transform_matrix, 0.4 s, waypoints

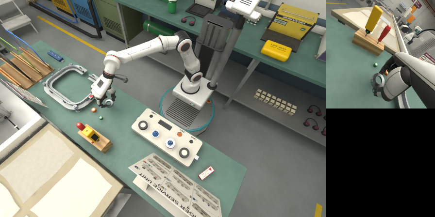R 673 -302 69, 1 -2 -100, 98 -18 1, 29, tips 21 31 176, 22 101 178, 9 62 91, -14 58 81, -31 58 73. Base. Camera 902 294 926, -41 -28 -87, -58 81 1
matrix: 0.178 0.984 0.011 0.673 0.984 -0.178 -0.017 -0.302 -0.015 0.014 -1.000 0.069; gripper: 0.029; thumb: 0.021 0.031 0.176; index: 0.022 0.101 0.178; middle: 0.009 0.062 0.091; ring: -0.014 0.058 0.081; little: -0.031 0.058 0.073
base: 0.000 0.000 0.000

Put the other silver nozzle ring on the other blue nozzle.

matrix: 0.081 0.997 0.004 0.669 0.997 -0.081 -0.007 -0.207 -0.006 0.004 -1.000 0.090; gripper: 0.015; thumb: 0.022 0.048 0.173; index: 0.024 0.084 0.175; middle: 0.009 0.064 0.089; ring: -0.014 0.061 0.080; little: -0.031 0.059 0.072
